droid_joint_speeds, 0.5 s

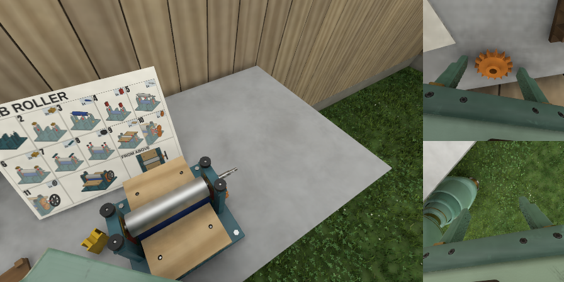R joints -50 88 82 126 -131 141 -34, 318 -418 303, 1 0 -100, 27 -96 0, 85. L joints 86 87 -117 68 125 -46 -9, 367 685 19, 27 4 -96, -15 99 0, 86. Torso joints 322. Base. Head 12 52. Camera 145 16 551, 60 13 -79, 21 -98 0

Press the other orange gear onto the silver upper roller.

[0.00, 0.00, 0.00, 0.00, 0.00, 0.00, 0.00, 0.22, 0.00, 0.00, 0.00, 0.00, -0.02, 0.00, 0.01, 0.52, 0.000, 0.000, 0.000, 0.000, 0.00, 0.00]
